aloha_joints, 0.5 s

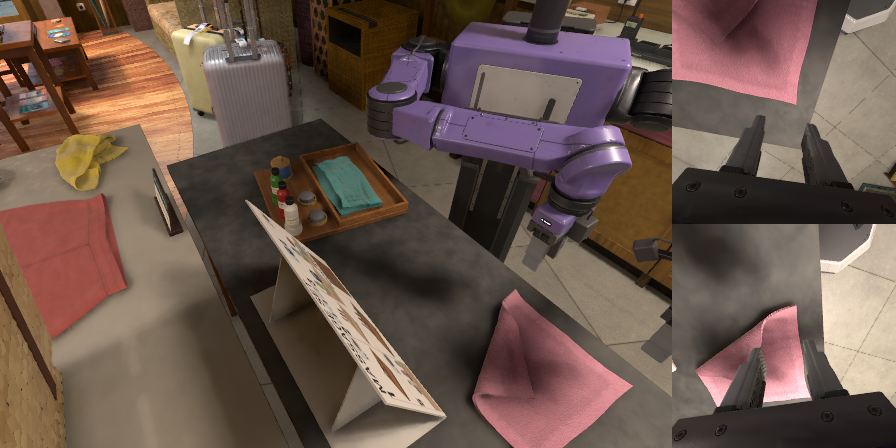R joints 92 -2 94 82 -50 -116 62, 417 125 163, 0 0 -100, -88 47 0, 43. L joints 130 53 45 99 84 91 -111, 514 305 163, 0 0 -100, -88 47 0, 42. Torso joints 739. Base. Camera 989 26 673, -64 -36 -68, -47 88 -2
[2.267, 0.930, 0.788, 1.733, 1.465, 1.596, -1.940, 0.45, 1.602, -0.043, 1.644, 1.436, -0.875, -2.021, 1.079, 0.46, 0.739, 0.000, 0.000, 0.000]

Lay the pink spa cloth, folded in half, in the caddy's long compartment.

[2.009, 0.901, 0.786, 1.714, 1.427, 1.324, -1.783, 0.45, 1.373, -0.057, 1.556, 1.383, -1.175, -1.856, 0.957, 0.46, 0.739, 0.000, 0.000, 0.001]
